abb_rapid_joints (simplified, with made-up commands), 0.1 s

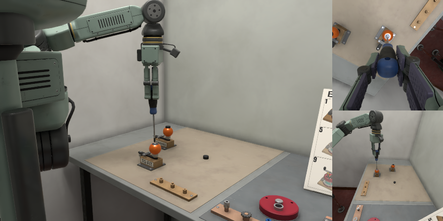R joints -60 118 70 98 59 104 22, 672 29 256, 0 0 -100, -93 -37 0, 29. Torso joints 586. Camera -93 -492 409, 83 51 -22, 52 -85 0
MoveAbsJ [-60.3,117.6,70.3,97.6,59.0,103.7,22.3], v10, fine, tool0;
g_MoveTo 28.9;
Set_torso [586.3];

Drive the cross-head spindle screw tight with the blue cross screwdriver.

MoveAbsJ [-60.5,117.8,70.3,98.0,58.7,103.4,-5.8], v20, fine, tool0;
g_MoveTo 20.1;
